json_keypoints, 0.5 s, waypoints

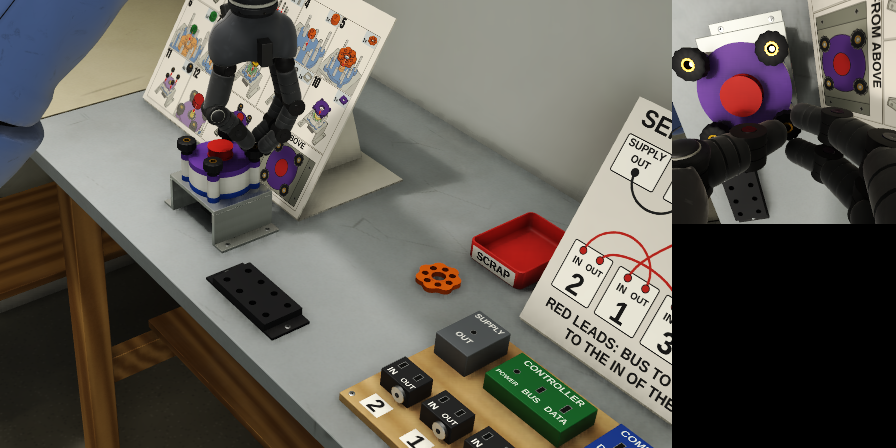R 644 -58 133, 1 0 -100, 94 -35 1, 0, tips 0 -9 173, 15 14 177, -15 12 177. Camera -159 -977 832, 60 57 -56, 71 -70 5
{"arm": {"points": [643.4, -57.9, 253.5, 634.8, -55.0, 133.4, 653.6, -61.9, 133.6], "thumb": [0.0, -9.2, 173.1], "index": [15.2, 14.1, 177.4], "middle": [-15.2, 12.3, 176.7]}}

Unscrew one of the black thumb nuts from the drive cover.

{"arm": {"points": [642.6, -57.0, 253.5, 633.1, -54.5, 133.5, 652.4, -59.5, 133.5], "thumb": [0.0, -6.2, 171.8], "index": [15.2, 7.5, 174.7], "middle": [-15.2, 7.5, 174.7]}}
